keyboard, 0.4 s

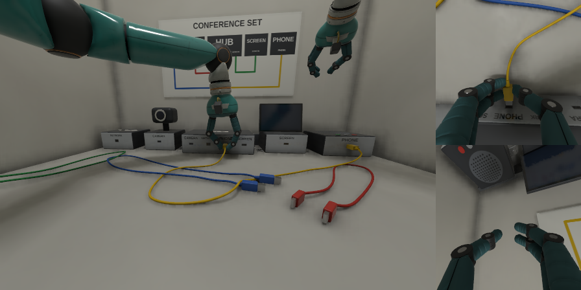R 357 -145 529, 33 62 71, -91 -1 42, 20, tips 0 -19 146, 12 18 147, -12 18 147. L 22 93 437, 9 99 9, -98 7 20, 8, tips 0 13 145, 12 -11 146, -12 -13 146. Base. Head 16 12. Camera 985, 0 21 98, 100 0 0

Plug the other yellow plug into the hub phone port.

L> d2 w14 x8
